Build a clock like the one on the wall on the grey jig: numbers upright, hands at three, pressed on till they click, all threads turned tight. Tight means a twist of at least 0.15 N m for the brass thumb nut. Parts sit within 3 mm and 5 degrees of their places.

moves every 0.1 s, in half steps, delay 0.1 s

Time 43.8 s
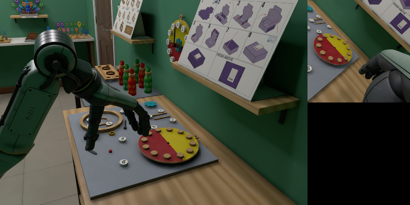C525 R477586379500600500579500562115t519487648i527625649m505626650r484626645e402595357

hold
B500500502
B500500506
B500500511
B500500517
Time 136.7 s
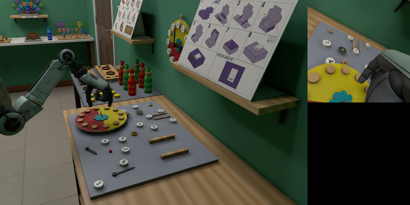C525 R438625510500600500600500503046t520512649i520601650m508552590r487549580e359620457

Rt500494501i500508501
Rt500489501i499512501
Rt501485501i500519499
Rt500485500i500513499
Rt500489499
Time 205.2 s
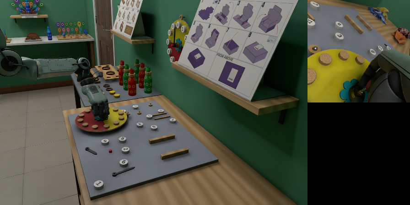C525 R438642510500600500564500424011t522535629i524577631m508553589r487548579e363563466

R500500500t501508496i502490495m500500497r500500497
Rt502516492i503484491m500500496r500500496
Rt502518492i503483491
Rt502519492i503481491m500500496r500500496
Rm500500496
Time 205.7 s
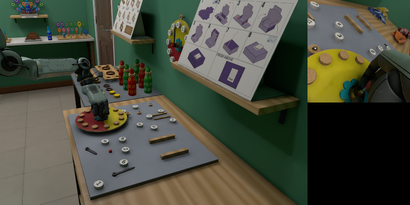C525 R438642510500600500564500424010t522536628i523576630m508553585r487548575e363563466

Rt502519491i504481490r500500497
Rm500500496r500501497
hold
R500500500500502500500m500500496r500501497
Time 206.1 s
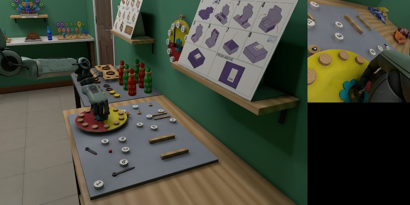C525 R438642510500600500564500423009t522536629i525576631m508553580r487549571e363563466

R500502500500518500500
R499502502500536500500m500501497r500501497
R500502503500542500500
R502502501500542500500
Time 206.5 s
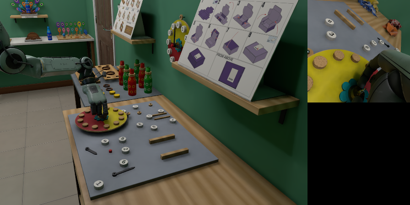C525 R438642510500600500550500413010t522536629i525576631m508553577r487550568e366561469

R502502501500544500500r499502499
R502502501500544500500
R502502501500544503500
R502500501500540503500
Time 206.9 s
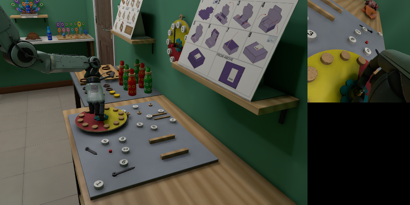C525 R437642510500600500515500401010t522536629i525576631m508554576r486552567e375556479

R500500500500524500500
R500500500500508500500
hold
hold
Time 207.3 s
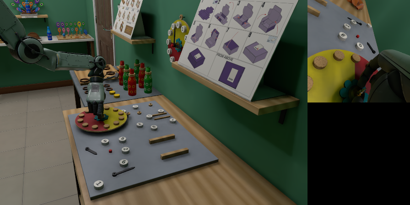C525 R437642510500600500504500400010t522536629i525576631m508554576r486552567e378555481

R500500500500494500500t502510496i501490495
R500500500500484500500t499500500i500499500
R501502498500468500500t500499500i500501500
R501502498500454500500
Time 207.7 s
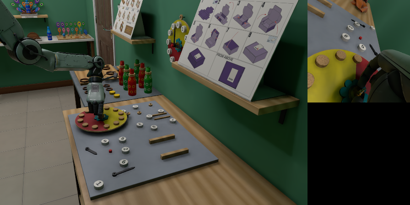C525 R438642510500600500513500401010t522536629i525576631m508554576r486552567e377555480

R500502497500448500500t500499500i500501500
R500500497500448500500t499498500i500501500
R500500497500448500500t499495501i500503500
R500502497501452498500t499495500i500504499
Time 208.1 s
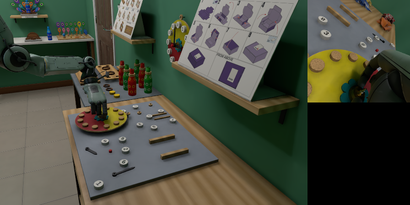C525 R438642510499600500553500415014t522533629i525579631m508554576r486552567e366561469

R500502500501470498500t500498500m500499502r500499502
R500500500t500501499i499501499m500499507r500497507
Ri498500500r501497508
R500500500500500500500t500502500i498498500m499500511r501498510
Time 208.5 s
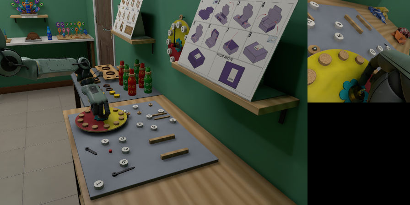C525 R438642510500600500564500423017t522531629i524581630m508553582r486549573e363563466

R500500500t501505500i500495500
Ri500495500
Ri500495500m500500502
Rt500497500i500495500
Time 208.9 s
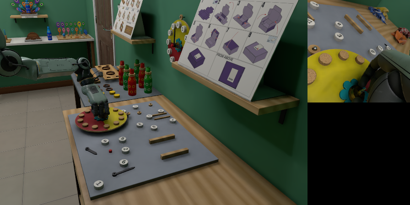C525 R438642510500600500564500424012t522534629i523577631m508553589r487549579e363563466

Rt500504497i501494497m500500499r500500499
Rt501512494i502488493m500500496r500500496
Rt502519491i503484490
Rt502518492i503484491m500500496r500500496
Rt502519492i504481491m500500496r500500497
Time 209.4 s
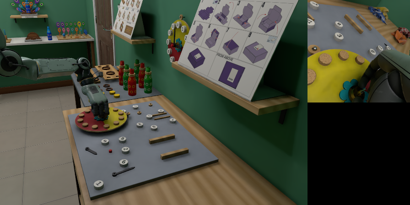C525 R438642510500600500564500423010t522535628i524576630m508552586r487549576e363563466

Rr500500497
Rm500500496r500500497
Rt502519491m500500496r500501497
R502502501500502500500
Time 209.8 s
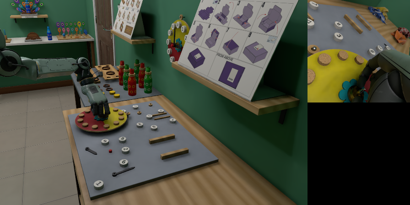C525 R438642509500600500564500423009t522535629i527575631m508552582r487549572e363563465

R500502503500518500500m501500497r500501497
R500502503500534500500i500482489m500501497
R500502503500542500500
R500502503500544500500t503519491m500501498r499501498
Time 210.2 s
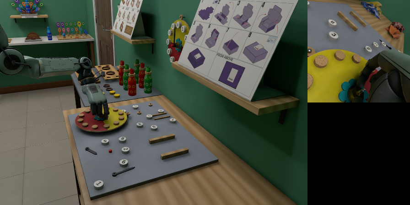C525 R438642510500600500554500416009t522536629i526575631m508553577r487550569e365561469

R499502502499544502500
R499502502499544502500
R499502502500544500500
R500502500500542500500
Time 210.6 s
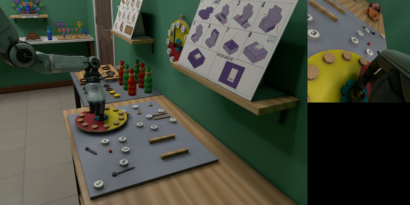C525 R438642510500600500523500403010t521536629i523576631m508554576r486551567e373557477

R500502500499526502500
hold
hold
R497502500500492500500t504514494i503485493r500501500
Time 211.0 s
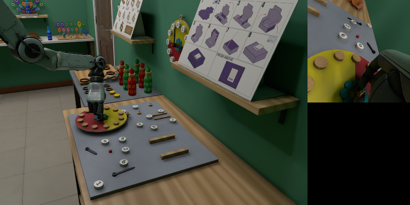C525 R438642510500600500504499400010t520536629i523576631m508554576r486551567e379554481

R497502500500482500500t501505498i501495498r500501500
R498502499500468500500t499500500i500501500r500499500
R498502499500454500500t499499500r500499500
R500502497500448500500i500501500
